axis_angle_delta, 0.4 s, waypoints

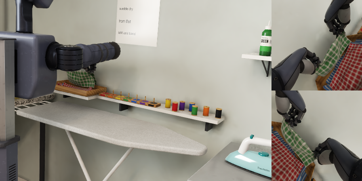R 695 40 1106, 46 -9 -88, 88 16 44, 0, tips 18 50 120, 21 60 127, 4 50 123, -13 50 122, -28 51 110. L 726 206 1106, 46 -9 -88, -72 55 -43, 0, tips 16 -50 120, 24 -57 126, 5 -53 124, -13 -49 122, -28 -52 110. Base. Camera -1102 -988 1403, 92 36 -19, 37 -93 7

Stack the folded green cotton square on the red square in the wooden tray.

right position: -2.5 0.6 -5.4; rotation: 0.19 0.98 0.02 10.6; thumb: 0.3 2.8 -1.8; index: -0.3 -2.8 -1.2; middle: 0.1 -0.6 -0.3; ring: 0.0 0.0 0.0; little: 0.0 0.0 0.0
left position: -2.4 0.5 -5.4; rotation: 0.19 0.98 -0.01 10.8; thumb: 0.4 -2.8 -1.8; index: -0.4 2.3 -1.2; middle: 0.0 0.9 -0.5; ring: 0.0 0.0 0.0; little: 0.0 0.0 0.0
base: 0.0 0.0 0.0
